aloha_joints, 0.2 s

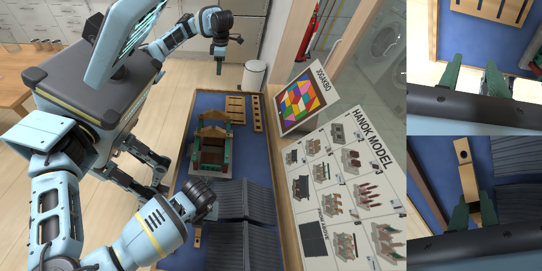R joints 118 54 -91 111 87 -88 -41, 482 -264 845, -1 0 -100, 99 15 -1, 18. L joints 147 73 -89 118 109 -108 57, 402 363 1033, 0 0 -100, 15 -99 0, 39. Torso joints 349. Base. Camera 549 -438 1506, -18 62 -76, 96 27 -1
[2.557, 1.267, -1.556, 2.063, 1.902, -1.888, 1.000, 0.35, 2.057, 0.948, -1.582, 1.945, 1.522, -1.535, -0.723, 0.16, 0.349, 0.000, 0.000, 0.000]

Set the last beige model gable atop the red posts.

[2.558, 1.268, -1.556, 2.063, 1.902, -1.888, 1.000, 0.35, 2.087, 0.950, -1.558, 1.949, 1.556, -1.573, -0.722, 0.00, 0.349, 0.000, 0.000, 0.000]
